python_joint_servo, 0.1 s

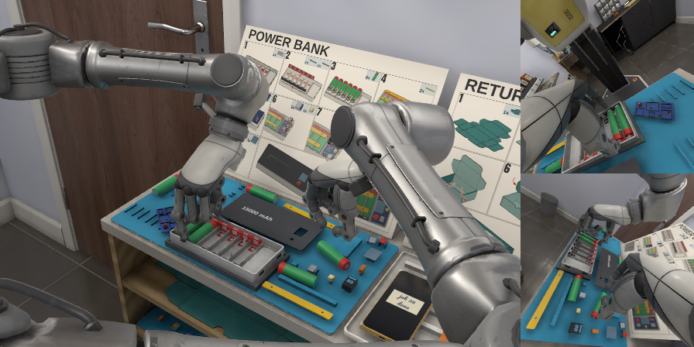R joints 58 53 -49 102 92 -65 -25, 651 -155 83, 0 0 -100, 21 98 0, 5, tips 17 36 122, 19 66 124, 7 47 80, -11 44 72. L joints 77 30 -68 81 117 -101 -105, 575 50 49, -1 0 -100, 99 11 -1, 46, tips 12 -8 134, 17 -94 135, 7 -47 78, -11 -44 70. Torso joints 649. Base. Camera 65 -489 604, 66 53 -53, 63 -78 0
right.servo_j([1.006, 0.929, -0.862, 1.782, 1.613, -1.140, -0.441])
right.gripper.move(0.005)
right.move_thumb(0.017, 0.036, 0.122)
right.move_index(0.019, 0.066, 0.124)
right.move_middle(0.007, 0.047, 0.080)
right.move_ring(-0.011, 0.044, 0.072)
left.servo_j([1.338, 0.521, -1.194, 1.414, 2.044, -1.771, -1.835])
left.gripper.move(0.046)
left.move_thumb(0.012, -0.008, 0.134)
left.move_index(0.017, -0.094, 0.135)
left.move_middle(0.007, -0.047, 0.078)
left.move_ring(-0.011, -0.044, 0.070)
torso.move(0.649)
base.move(0.000, 0.000, 0.000)

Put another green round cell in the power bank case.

right.gripper.move(0.004)
right.move_index(0.019, 0.065, 0.124)
right.move_ring(-0.010, 0.043, 0.072)
left.servo_j([1.344, 0.528, -1.186, 1.418, 2.054, -1.773, -1.818])
left.move_thumb(0.012, -0.009, 0.134)
left.move_middle(0.007, -0.047, 0.080)
